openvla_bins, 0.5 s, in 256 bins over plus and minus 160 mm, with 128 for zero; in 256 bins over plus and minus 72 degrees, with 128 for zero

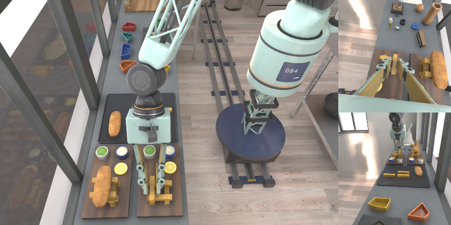R -53 225 742, 1 94 34, -100 2 -2, 26. Camera 793, 1 -64 -76

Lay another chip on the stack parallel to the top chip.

118 68 150 135 154 157 38
